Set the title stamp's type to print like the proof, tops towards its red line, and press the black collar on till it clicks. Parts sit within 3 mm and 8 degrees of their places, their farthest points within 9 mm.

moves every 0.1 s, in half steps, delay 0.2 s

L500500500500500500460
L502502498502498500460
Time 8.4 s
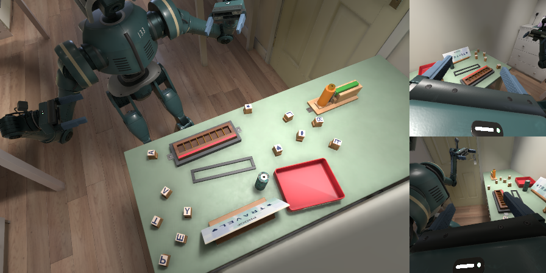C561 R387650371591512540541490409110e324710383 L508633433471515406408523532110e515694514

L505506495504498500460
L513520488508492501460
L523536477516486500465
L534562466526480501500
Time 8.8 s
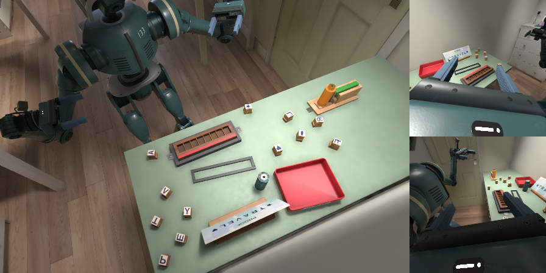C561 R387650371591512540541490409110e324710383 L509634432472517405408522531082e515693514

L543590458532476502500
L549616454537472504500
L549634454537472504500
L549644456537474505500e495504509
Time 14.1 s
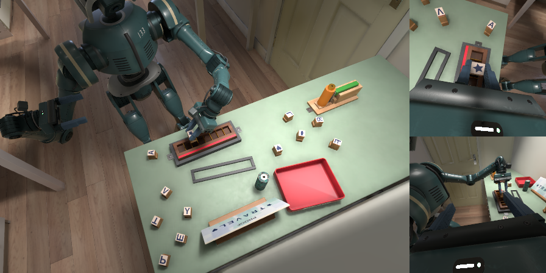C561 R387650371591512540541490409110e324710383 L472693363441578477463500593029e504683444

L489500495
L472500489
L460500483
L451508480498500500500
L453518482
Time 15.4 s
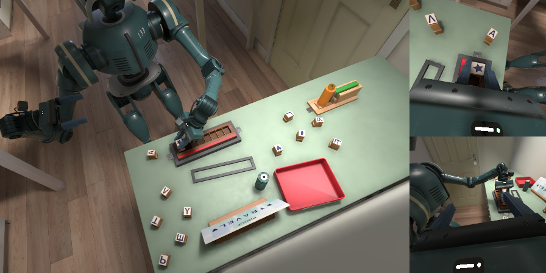C561 R387650371591512540541490409110e324710383 L460701357441577476462500593029e498686440

L500504502
L500510500
L500510500
L500510500
L500510500
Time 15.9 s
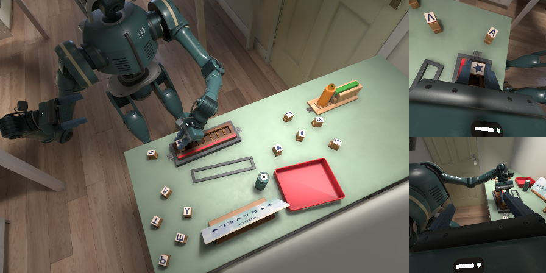C561 R387650371591512540541490409110e324710383 L460702357441577476462500593029e498687441

L500510500
L500510500
L500510500
L500510500
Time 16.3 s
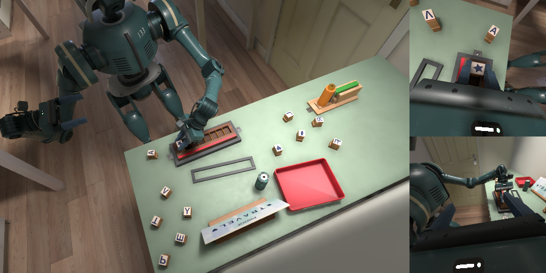C561 R387650371591512540541490409110e324710383 L460704357441577476462500593029e498688441

L500510500
L500510500
L500508500
hold
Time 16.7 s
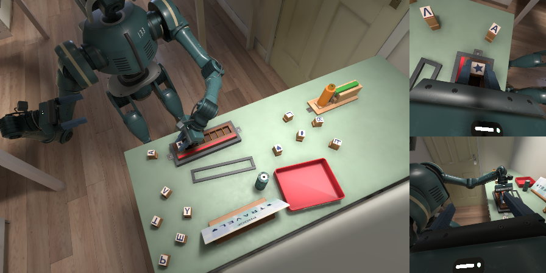C561 R387650371591512540541490409110e324710383 L460706357441577476462500593029e498689442

L500500500
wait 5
L500500500500500500517
hold
L500496500
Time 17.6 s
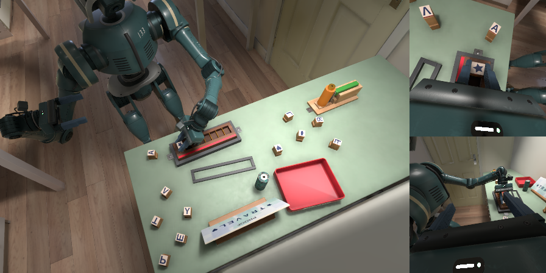C561 R387650371591512540541490409110e324710383 L460706357441577476462500593029e498689442

L500488500
L500476500
L496462499500502500500
L488454498500504500500
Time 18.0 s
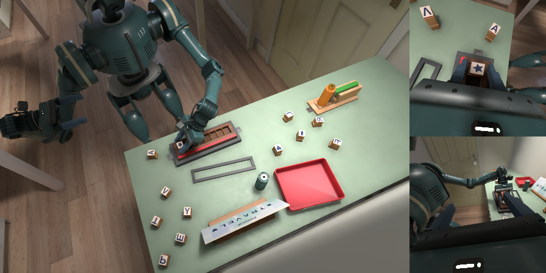C561 R387650371591512540541490409110e324710383 L460705357441577476462500593046e498688442

L465464496500512500500
L441484493500522502495
L412502489500532502500
L396514487500538502500
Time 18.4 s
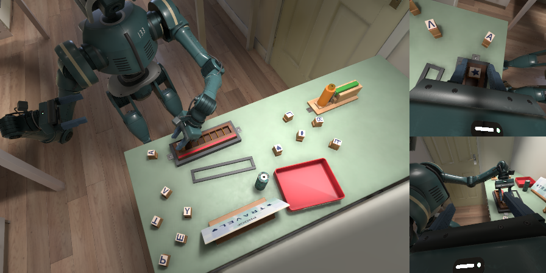C561 R387650371591512540541490409110e324710383 L457697357440577478466500594046e497684438

L400520486500536502500
L416524490500530502500
L445520493500520502500
L471512496
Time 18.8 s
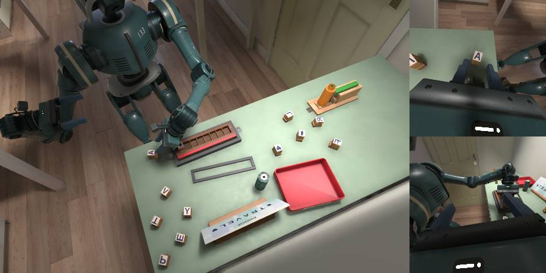C561 R387650371591512540541490409110e324710383 L437699355436576494490500600041e485680429

L492504499500502500500
hold
hold
hold
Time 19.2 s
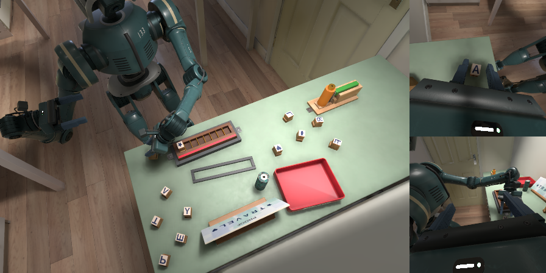C561 R387650371591512540541490409110e324710383 L429702354435576500500499600041e479679425

hold
L498506500
L496514500
L496530502498500500500
L496542502
L498544502
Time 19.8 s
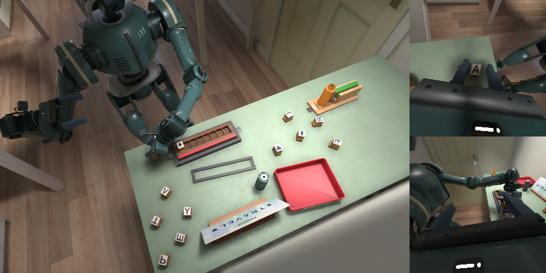C561 R387650371591512540541490409110e324710383 L429704354435576500499499600041e479680426

L498536500500500500478
L500522500
L500510500
hold
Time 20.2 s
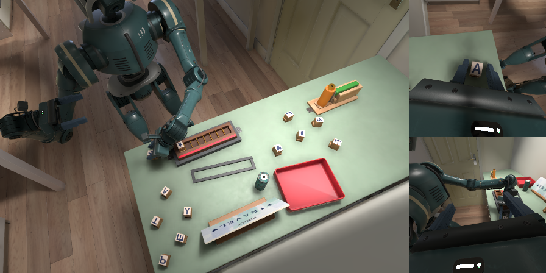C561 R387650371591512540541490409110e324710383 L428712354435576500500500600036e479684427

L500502500
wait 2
L500494498500494500500e498508502
L500478498500486500500
L499444494500466502500
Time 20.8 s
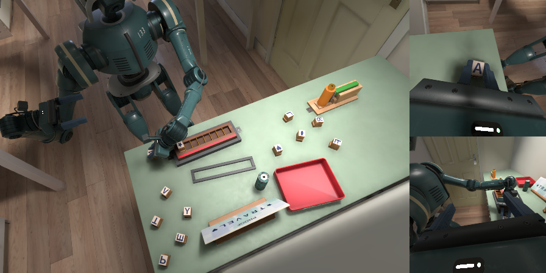C561 R387650371591512540541490409110e324710383 L428713354435576499500500600024e479684427

L503410492500444502500
L505386489500424500500
L506382487500410500500e529486508
L509404489500402502500e517488504
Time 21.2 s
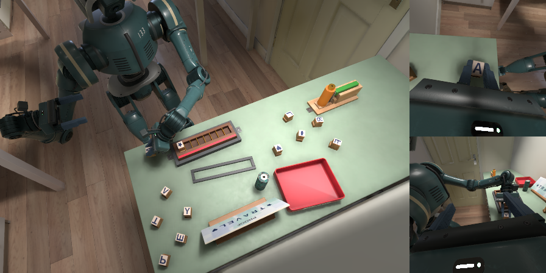C561 R387650371591512540541490409110e324710383 L429702353437576484476500597024e483686430

L517436492500400502500e508490501
L536470498500402502500e506496501
L557492505500402502500e504504503
L578506514500402502500e511500507
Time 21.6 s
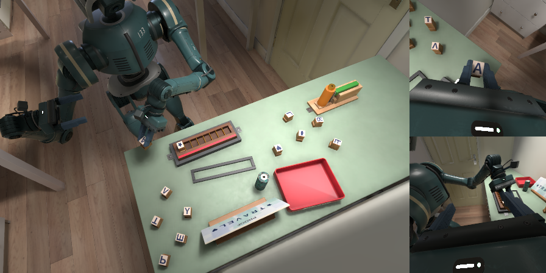C561 R387650371591512540541490409110e324710383 L431683351461576448421501561024e488683431

L591512521500404502500e531476510
L596522524500418500500e552454516
L594532527500436500500e561452525
L590542527500460502500e570460542
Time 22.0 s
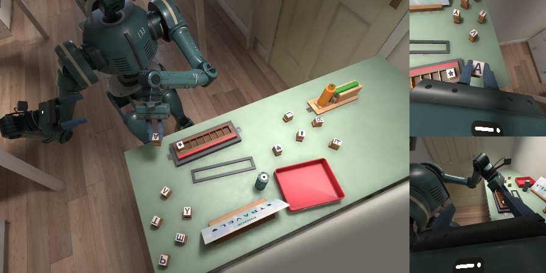C561 R387650371591512540541490409110e324710383 L446683353503576435400500496024e491682433

L588548527500480502500e569478556
L586548528e560500563
L580544526
L571534523502500500500
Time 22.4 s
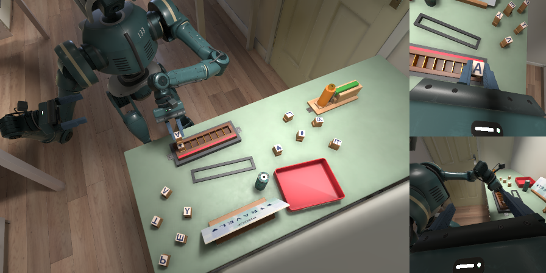C561 R387650371591512540541490409110e324710383 L465690359524575439407500464024e505674441

L559524519
L538514511
L519506506
L506502501
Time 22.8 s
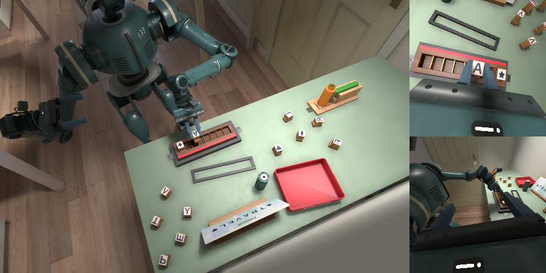C561 R387650371591512540541490409110e324710383 L480698364524576439407500463024e514677453

hold
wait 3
L500502500
L500506498
L502510498
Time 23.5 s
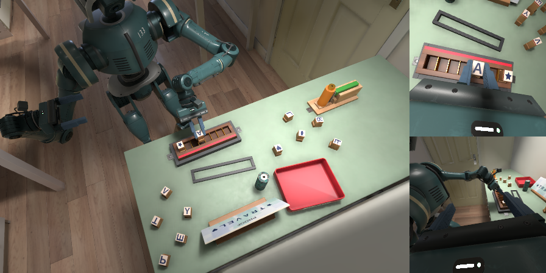C561 R387650371591512540541490409110e324710383 L483699364524576439407500463024e515677455

L502512498
L500512500
L500512500
L500510500
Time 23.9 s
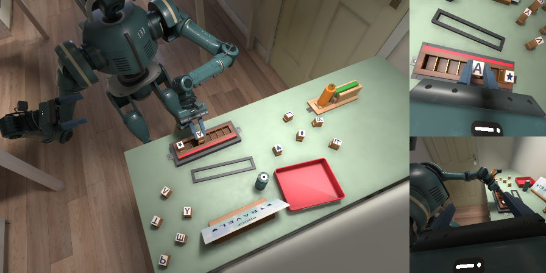C561 R387650371591512540541490409110e324710383 L483701364524576439407500463024e515678455

L500512500
L500512500
L500512500
L500500500
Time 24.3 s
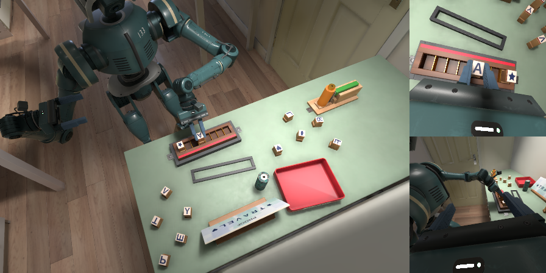C561 R387650371591512540541490409110e324710383 L483703364524576439407500463024e514679456

hold
hold
hold
hold
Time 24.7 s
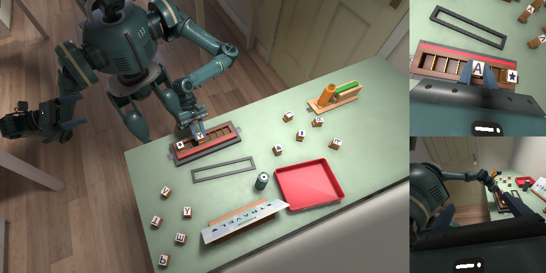C561 R387650371591512540541490409110e324710383 L483703364524576439407500463024e514679456

hold
L502498500
L502494500
L502494500500498500500
L502500500
L502506500
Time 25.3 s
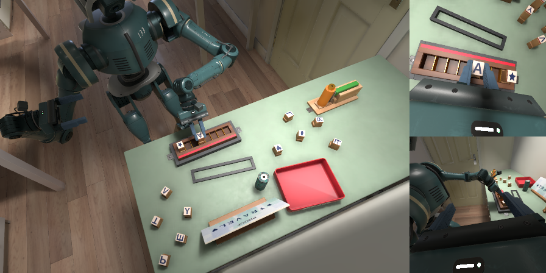C561 R387650371591512540541490409110e324710383 L483702364524576439407500463024e515679456

L500510502
L500500500
hold
hold
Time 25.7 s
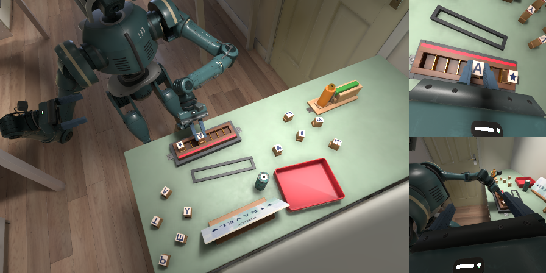C561 R387650371591512540541490409110e324710383 L483704364525576440407500462024e514679456

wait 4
L498498502
L498494500498500502500
L498496500
L496502500
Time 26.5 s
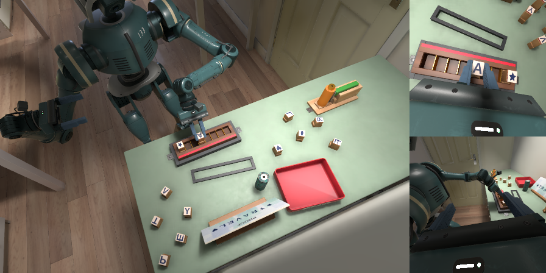C561 R387650371591512540541490409110e324710383 L483703364525576440407500462024e514679456

L496508500
L498508498
L500510500
L500512500
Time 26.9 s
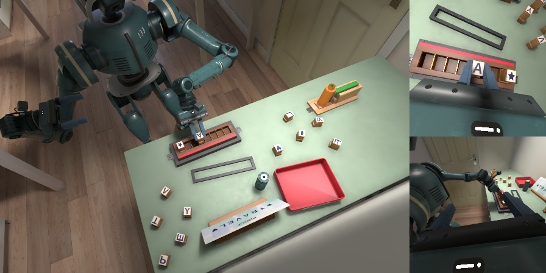C561 R387650371591512540541490409110e324710383 L483703364524576439407499462024e514679456

L500500500
hold
hold
hold
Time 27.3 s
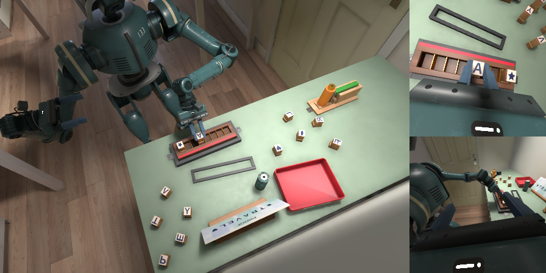C561 R387650371591512540541490409110e324710383 L483703364524575439407499462024e514680456

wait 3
L502496500
L504494500500500498500
L506496501
L506502503502502498500
L504508501
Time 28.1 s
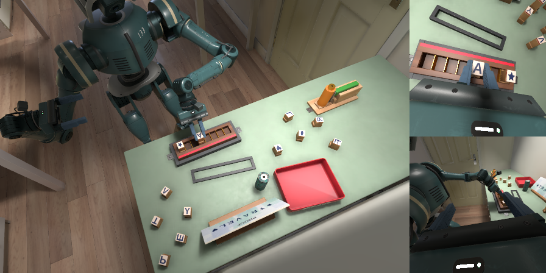C561 R387650371591512540541490409110e324710383 L483703364524575439407499462024e514679456

L502510500500500500500
L500512500
L500512500
L500510500
